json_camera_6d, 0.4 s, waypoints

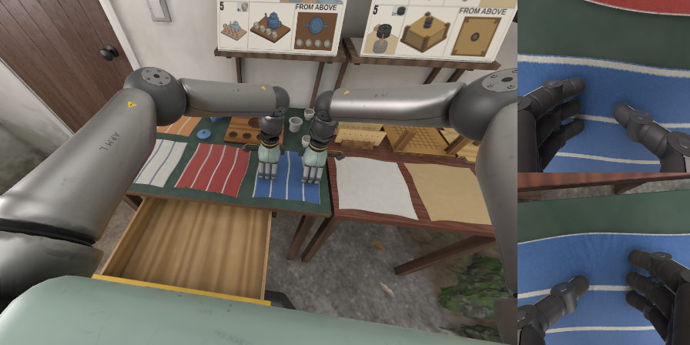R 196 5 737, 0 63 78, -12 77 -63, 35, tips 0 -24 143, 23 32 146, 0 30 146, -23 29 146. L 38 -9 749, 0 63 78, 12 -77 62, 31, tips 0 18 141, 23 -26 145, 0 -30 145, -23 -26 145. Base. Camera 1376, 0 -62 -78
{"right": {"position": [0.196, 0.005, 0.737], "rotation": [0.993, 0.092, -0.078, -0.121, 0.771, -0.625], "gripper": 0.035, "thumb": [0.000, -0.024, 0.143], "index": [0.023, 0.032, 0.146], "middle": [0.000, 0.030, 0.146], "ring": [-0.023, 0.029, 0.146]}, "left": {"position": [0.038, -0.009, 0.749], "rotation": [-0.993, -0.094, 0.076, 0.120, -0.774, 0.621], "gripper": 0.031, "thumb": [0.000, 0.018, 0.141], "index": [0.023, -0.026, 0.145], "middle": [0.000, -0.030, 0.145], "ring": [-0.023, -0.026, 0.145]}, "base": [0.000, 0.000, 0.000]}

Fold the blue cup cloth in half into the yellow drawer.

{"right": {"position": [0.197, 0.005, 0.738], "rotation": [0.992, 0.093, -0.080, -0.123, 0.771, -0.625], "gripper": 0.044, "thumb": [0.000, -0.032, 0.145], "index": [0.023, 0.030, 0.147], "middle": [0.000, 0.030, 0.147], "ring": [-0.023, 0.030, 0.147]}, "left": {"position": [0.039, -0.010, 0.750], "rotation": [-0.993, -0.093, 0.075, 0.119, -0.776, 0.619], "gripper": 0.044, "thumb": [0.000, 0.031, 0.145], "index": [0.023, -0.030, 0.146], "middle": [0.000, -0.031, 0.147], "ring": [-0.023, -0.030, 0.147]}, "base": [0.000, 0.000, 0.000]}
